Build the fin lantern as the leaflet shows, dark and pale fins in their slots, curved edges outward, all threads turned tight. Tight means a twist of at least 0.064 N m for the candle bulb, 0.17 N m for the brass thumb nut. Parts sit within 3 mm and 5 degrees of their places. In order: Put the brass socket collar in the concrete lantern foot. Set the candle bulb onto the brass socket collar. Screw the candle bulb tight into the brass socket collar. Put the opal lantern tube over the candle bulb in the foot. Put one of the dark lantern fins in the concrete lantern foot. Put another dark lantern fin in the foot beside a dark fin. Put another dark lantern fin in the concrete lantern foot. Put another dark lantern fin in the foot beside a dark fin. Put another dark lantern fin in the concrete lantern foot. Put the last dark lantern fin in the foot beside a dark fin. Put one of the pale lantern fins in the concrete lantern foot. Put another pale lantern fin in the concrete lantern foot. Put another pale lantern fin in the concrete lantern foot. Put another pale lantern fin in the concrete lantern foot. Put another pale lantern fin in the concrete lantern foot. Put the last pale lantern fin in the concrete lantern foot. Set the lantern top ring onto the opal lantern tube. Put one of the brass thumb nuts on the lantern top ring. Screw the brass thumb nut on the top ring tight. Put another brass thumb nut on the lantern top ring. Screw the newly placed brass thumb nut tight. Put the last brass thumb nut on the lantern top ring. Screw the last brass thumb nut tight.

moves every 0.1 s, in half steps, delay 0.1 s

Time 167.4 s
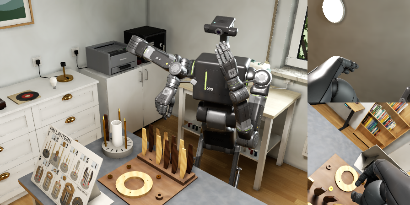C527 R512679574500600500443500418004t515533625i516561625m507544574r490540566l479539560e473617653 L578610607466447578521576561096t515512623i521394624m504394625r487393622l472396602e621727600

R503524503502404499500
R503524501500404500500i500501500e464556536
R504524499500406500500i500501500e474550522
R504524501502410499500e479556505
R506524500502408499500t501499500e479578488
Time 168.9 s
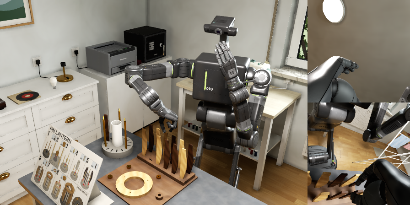C527 R513700574496600499594504535008t515530625i516563625m507544574r490540566l479539560e471652635 L578610607466447578521576561096t515512623i521394624m504394625r487393622l472396602e621727600

R503538501501448502500
R501536502501476502500
R501522502
R501504502499498503500
hold
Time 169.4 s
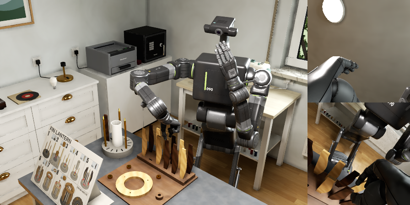C527 R513708574496600497570505571008t515530625i516563625m507544574r490540566l479539560e477655627 L578610608466447578521576561096t515512623i521394624m504394625r487393622l472396602e621727600

hold
R499512498501500497500
R499524496502498495500
R499530496503498497500
R500524500
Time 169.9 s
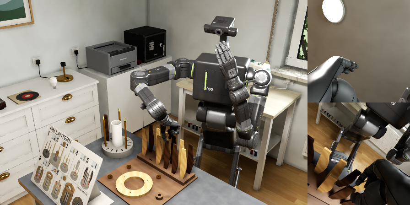C527 R513711574498600498570503572008t515530625i516563625m507544574r490540566l479539560e478658626 L578610608466448578521576561096t515512623i521394624m504394625r487393622l472396602e621727600

R501514502
hold
R503498501
Rt500503500i500498500
Rt500506500i500496500
Ri500496500
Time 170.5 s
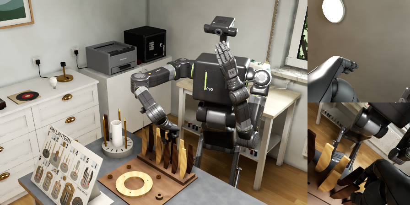C527 R513714574498600498570503572008t515530625i516563625m507544574r490540566l479539560e478659626 L578610608466448578521576561096t515512623i521394624m504394625r487393622l472396602e621727600

Rt500505500i500495500
Rt500505500i501495500
Rt500505500i501495500
Rt500505500i501495500
Rt500503499i500497499
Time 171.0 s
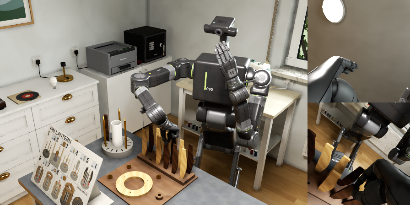C527 R513714574498600498570503572000t515538625i516557626m507544574r490540566l479539560e478659626 L578610608466447578521576561096t515512623i521394624m504394625r487393622l472396602e621727600

Rt500507497i501493497m500500498r500501498l500501499
Rt501510496i502490496m500500497r500500497l501500497
R503496501m500500497
R503480501t501510497m500500497r500500497l501501497
R503464503m500500497r500500497l501500497
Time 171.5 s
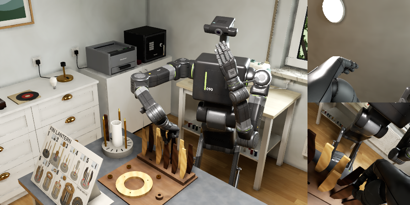C527 R513714574498600498570503572000t516539624i517556625m507544571r490540564l479539557e478659626 L578610608466447578521576561096t515512623i521394624m504394625r487393622l472396602e621727600

R503458503m500500497r500500497
R503462503m500500497r500500497l500500498
R503476501
Ri501490496m500500497r500501497l500500498
hold
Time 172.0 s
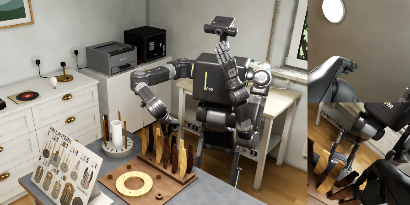C527 R513706574498600498570503572000t515540624i517556625m507544567r491540559l479540554e478656627 L578610608466448578521576561096t515512623i521394624m504394625r487393622l472396602e621727600

Rm500500497l500501498
hold
Rm500501498r499501499
R499496498
R481488481e511490488
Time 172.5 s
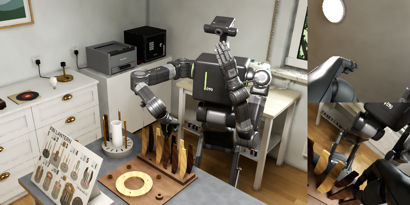C527 R513706574498600498570503572000t515539624i517556625m507544563r490541557l479541552e478656626 L578610608466447578521576561096t515512623i521394624m504394625r487393622l472396602e621727600

R459478468499504498500r500502499l500501499e517486481
R431476477499522498500e498488501
R411480501500544500500e469494534
R398486531500562500500e441498573
R399490550500572500500e431502594
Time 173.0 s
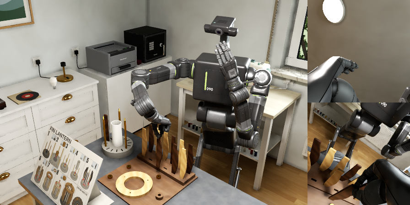C527 R500703569499600499580502561000t515539624i517556625m507545563r490543556l478542551e477654628 L579610607466447578521576561096t515512623i521394624m504394625r487393622l472396602e621727600

R402494559500574500500e433502608
R406496558500574500500t502510497e443500606
R407494555500574500500
R408494553500574500500
R406494553499574498500
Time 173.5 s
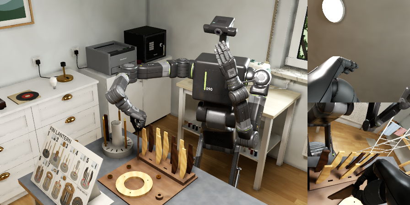C527 R475701583498600500600502501000t516539625i517556625m507545563r490543556l478542551e461654654 L578610608466448578521576561096t515512623i521394624m504394625r487393622l472396602e621727600

R405494556499572498500
R403494557500574500500e487500598
R405494556498574501500e493496591
R406492553498572501500
R407494555500572500500
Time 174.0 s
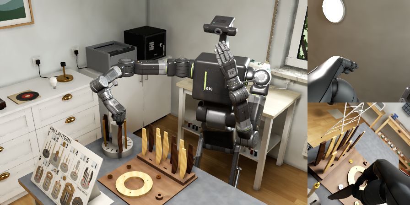C527 R449701596500600500580500439000t516539625i517556625m507545563r490543556l478542551e457655679 L578610608466448578521576561096t515512623i521394624m504394625r487393622l472396602e621727600

R407492555500574500500
R405494556498574501500
R405494556499576503500
R409494561501576502500
R428494573500578500500
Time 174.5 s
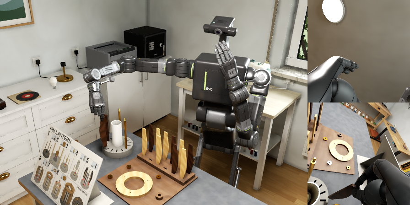C527 R425700610500600500526500403000t516539625i517556625m507545563r490543556l478542551e458656697 L578610608466448578521576561096t515512623i521394624m504394625r487393622l472396602e621727600

R450494589498580501500
R482494601499580503500
R509496607499578503500e553516611
R535496602499578503500t503510496i501491497e559518604
R553496592500576500500e561516591
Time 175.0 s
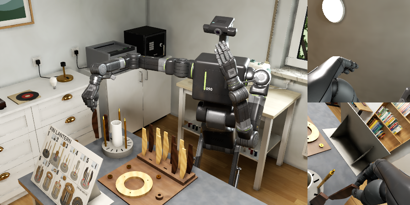C527 R414699633499600499458499409000t516539625i517556625m507545563r490543556l478542551e466659720 L578610608466448578521576561096t515512623i521394624m504394625r487393622l472396602e621727600

R567498559500564500500e547508564
R570504526500550500500e533504540
R563508487502528499500e503498503
R550512460501512497500e485494480
R531524460e482494479
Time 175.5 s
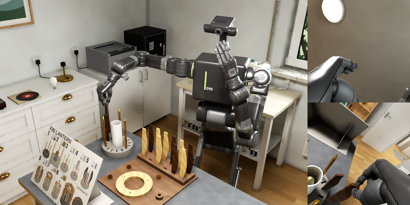C527 R429699646497600498420497440000t517540624i517556625m507545563r490543556l478542551e476661735 L579610608466448578521577561096t515512623i521394624m504394625r487393622l472396602e621727600

R516528478e492496490
R506520492e499504496
R504506499e500504500
hold
hold
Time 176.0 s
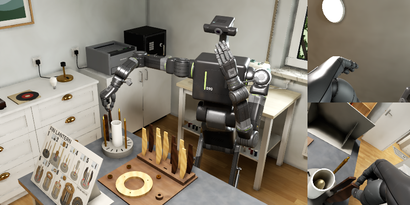C527 R433704641499600499419498441000t517540624i517556625m507545563r490543556l478542551e474661732 L578610608466448578521576561096t515512623i521394624m504394625r487393622l472396602e621727600

hold
Rt501509497i501490496
R501498497
R501500496
hold
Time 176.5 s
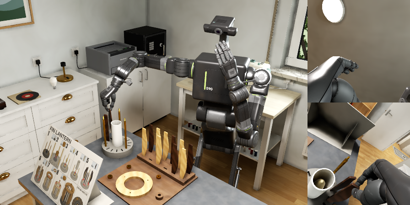C527 R433705641499600499419498441000t517540624i516556625m507545563r490543556l478542551e474661732 L578610608466448578521576561096t515512623i521394624m504394625r487393622l472396602e621727600

R501498496
hold
R501498497
hold
R501500496508500497500
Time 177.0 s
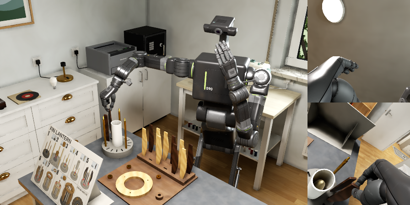C527 R433705641499600499419498441000t516540624i516556625m507545563r490543556l478542551e474660732 L578610608466448578521576561096t515512623i521394624m504394625r487393622l472396602e621727600

R499500492518500490500
R499502490521500488500
R499504492514500491500
R501502496507500496500
hold
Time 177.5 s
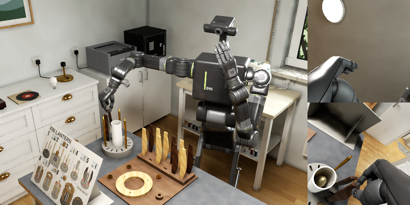C527 R432706640505599510419510442000t516540624i516556625m507545563r490543556l478542551e469659726 L578610608466448578521576561096t515512623i521394624m504394625r487393622l472396602e621727600

hold
hold
hold
R501500496508500491500t500509497
R500500494515500482500
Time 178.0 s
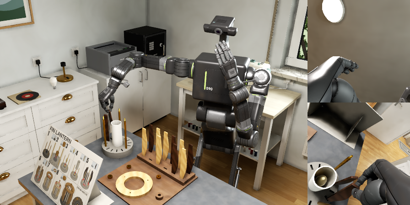C527 R432706640506599511420511442000t516540624i516556625m507545563r490543556l478542551e469659725 L578610608466448578521576561096t515512623i521394624m504394625r487393622l472396602e621727600

R500498494512500485500
hold
hold
hold
hold
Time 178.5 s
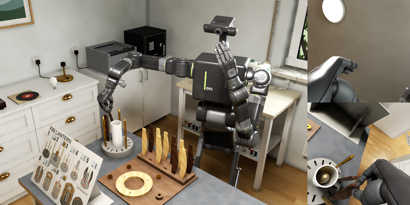C527 R432706640514597518421522443000t516540624i516556625m507545563r490543556l478542551e466658721 L578610608466448578521576561096t515512623i521394624m504394625r487393622l472396602e621727600

hold
R504500492508500491500
R504500488513500483500
R504498488512500485500
hold
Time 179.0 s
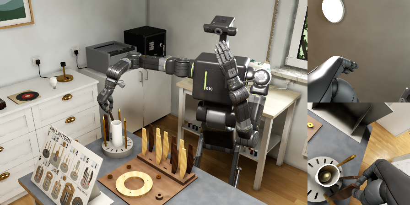C527 R433706639520596522422529444000t516540624i516556625m507545563r490543556l478542551e465658718 L578610608466448578521576561096t515512623i521394624m504394625r487393622l472396602e621727600

hold
hold
hold
hold
R496498501506500492500
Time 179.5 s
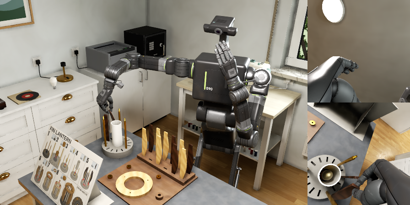C527 R433706639523594524423533445000t516540624i516556625m507545563r490543556l478542551e464658716 L578610608466448578521576561096t515512623i521394624m504394625r487393622l472396602e621727600

R491498505512500485500
R492500507512500485500
R495500504509500489500
R497498503
R500496500503500497500
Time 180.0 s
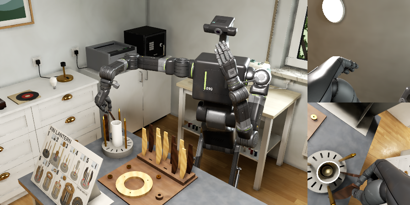C527 R432706640531590531427543448000t516540624i516556625m507545563r490543556l478542551e462657712 L578610608466448578521576561096t515512623i521394624m504394625r487393622l472396602e621727600

hold
R504498499
hold
R501498497506500498500
R502498493514500493500
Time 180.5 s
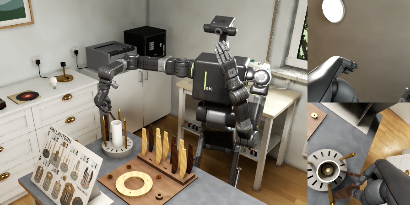C527 R432706640533589532427545448000t516540624i516556625m507545563r490543556l478542551e462657711 L578610608466448578521576561096t515512623i521394624m504394625r487393622l472396602e621727600

R503498490518500490500
R504498492516500490500
R502498495511500494500
hold
R502498499502500499500
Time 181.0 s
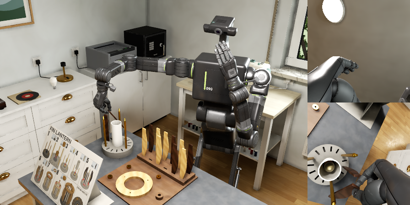C527 R432706639538582542431556454000t516539624i516556625m507545563r490543556l478542551e459657703 L578610608466448578521576561096t515512623i521394624m504394625r487393622l472396602e621727600

R503498501
hold
hold
hold
hold
R503498501
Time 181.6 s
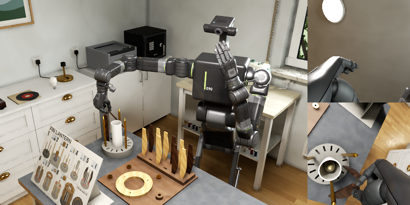C527 R432706639539582542431556455000t516539624i516556625m507545563r490543556l478542551e459657703 L578610608466448578521576561096t515512623i521394624m504394625r487393622l472396602e621727600

hold
hold
hold
R497498503509498489500
R491498505517498477500
R493498504514498480500
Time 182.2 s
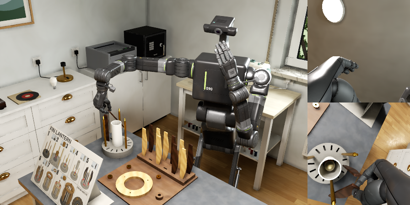C527 R432706640541580544432559456000t516539624i516556625m507545563r490543556l478542551e459656702 L578610608466448578521576561096t515512623i521394624m504394625r487393622l472396602e621727600

R498498501
hold
hold
hold
hold
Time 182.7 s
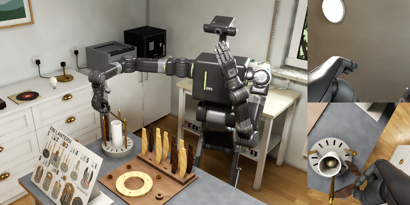C527 R431706641547573549438567459000t516539624i516556625m507545563r490543556l478542551e458656697 L578610608466448578521576561096t515512623i521394624m504394625r487393622l472396602e621727600

R502498495509500497500
R506500492518500492500
R505502490520500491500
R504500492516500492500
hold
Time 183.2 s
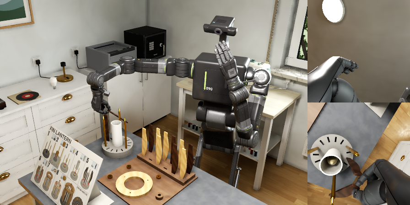C527 R431706640550566556441573465000t516539624i516556625m507545563r490543556l478542551e457656691 L578610608466448578521576561096t515512623i521394624m504394625r487393622l472396602e621727600

R504498501
hold
hold
hold
R503498497509492495500
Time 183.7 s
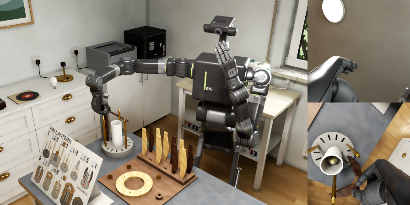C527 R432706640551563558442575468000t516539624i516556625m507545563r490543556l478542551e457656689 L578610608466448578521576561096t515512623i521394624m504394625r487393622l472396602e621727600

R503500497516484490500
R502502495518482490500
R503502497512488492500
R502502499507494496500
hold
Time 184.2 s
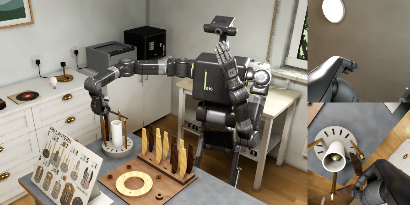C527 R432706639548554569451582471000t515538624i516554625m507545563r490543556l478542551e456657682 L578610608466447578521576561096t515512623i521394624m504394625r487393622l472396602e621727600

hold
hold
hold
R508504497511476496500
R509506495519454493500
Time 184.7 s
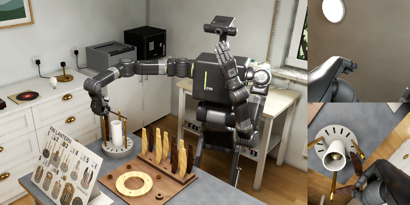C527 R432706639548553570451582471000t515538625i516554625m507545563r490543556l478542551e456657681 L578610608466448578521576561096t515512623i521394624m504394625r487393622l472396602e621727600

R510508492521454493500t501512496i501494498
R507508496515468495500
R504508499509482497500
Ri501494498
R510508499
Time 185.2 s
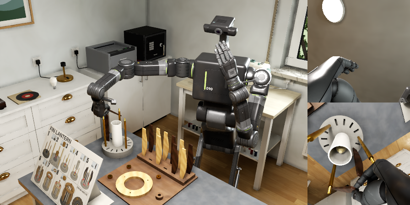C527 R431706639528543586462587469000t515536625i517551624m507545563r490543556l478542551e457657675 L578610608466448578521576561096t515512623i521394624m504394625r487393622l472396602e621727600

hold
hold
R516510497515480495500e502496480 Le497502499
R520512495527468493500e503492465
R523514492527468493500e502496463
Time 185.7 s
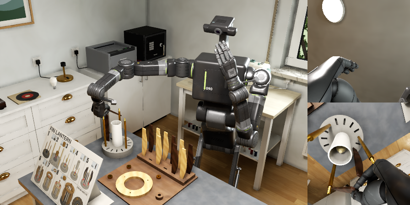C527 R431706640527541587463588470000t515535625i517550624m507545563r490543556l478542551e457657675 L578610608466448578521576561096t515512623i521394624m504394625r487393622l472396602e621727600

R523518500523474492500e502502476
R524520509519480493500
R522518514
hold
hold
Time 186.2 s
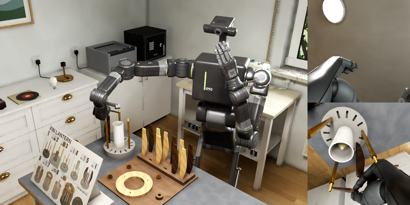C527 R432706637518532593469592475000t514533626i517548624m507545563r490543556l478542551e457655669 L578610607466447578521576561096t515512623i521394624m504394625r487393622l472396602e621727600

hold
R518514504511466496500e501494497 Le497500499
R523516499513446494500e501492496
R528518497514442493500e501496497
R526520502513454495500e500504500
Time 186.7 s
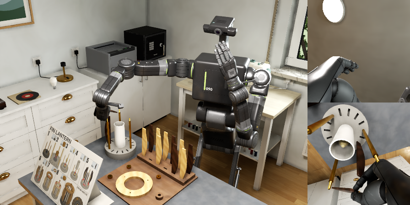C527 R433706635501530595475592471000t514533626i517547624m507545563r490543556l478542551e458653669 L578610608466448578521576561096t515512623i521394624m504394625r487393622l472396602e621727600

R521522505513468495500e501504496
R502498499500500500500e500502500
Re500504500
R501500502505500502500
Rt501513496
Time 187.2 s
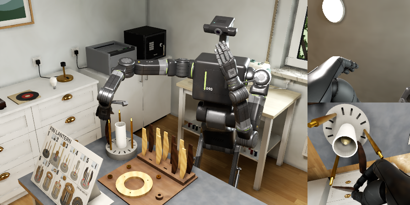C527 R433705635496534594477591466000t514535625i517551625m507545563r490543556l478542551e457653671 L578610608466447578521576561096t515512623i521394624m504394625r487393622l472396602e621727600

hold
R503500501
R503488501
R503472501e502482499
R503460501501500502500t502511497i501492497e503470501
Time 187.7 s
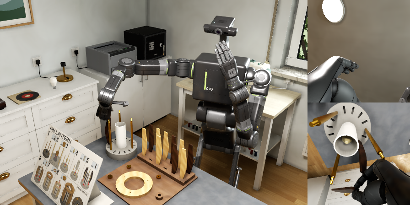C527 R432704635494531595477592468000t514537625i517553625m507545563r490543556l478542551e458652670 L578610608466448578521576561096t515512623i521394624m504394625r487393622l472396602e621727600

R503458501494500502500
R495466504482502504500
R486474507472506503500
R481480511465508504500
R481486511463508504500
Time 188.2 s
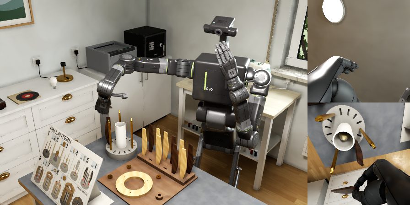C527 R431697636495541591475588459000t514537625i516553625m507545563r490543556l478542551e457648675 L578610608466447578521576561096t515512623i521394624m504394625r487393622l472396602e621727600

R482488510462508507500
R482488510462508507500
R482486510461506505500
R484488510463506504500
R486490509463508502500
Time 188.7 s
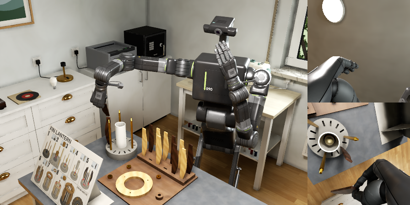C527 R425695638498571570468566432000t514537625i516553625m507545563r490543556l478542551e458651694 L578610608466448578521576561096t515512623i521394624m504394625r487393622l472396602e621727600

R487494511463508502500
R491498510463508502500t502510497i502491496
R494502508463508502500
R498508507463508502500
R502510506463508502500
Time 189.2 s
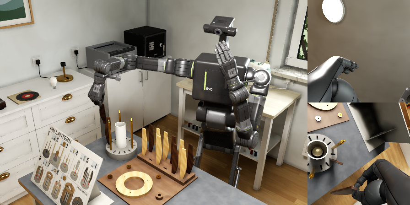C527 R422695639501588547462544418000t514537625i517553625m507545563r490543556l478542551e460655706 L578610608466448578521576561096t515512623i521394624m504394625r487393622l472396602e621727600

R502510506462508500500
R502510506462506500500
R502510506464506500500
R502510506468506500500
R503506503481504500500
